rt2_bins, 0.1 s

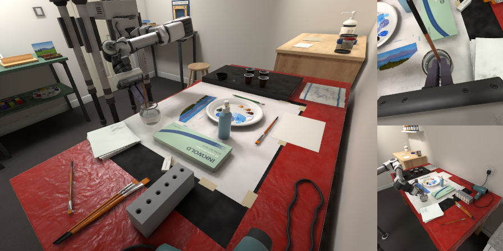R 677 -272 108, 68 -1 -73, 0 -100 1, 5. Base. Camera 1239 -641 417, -55 61 -56, 76 64 -4

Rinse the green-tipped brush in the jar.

0 131 134 128 128 128 128 255 128 128 128
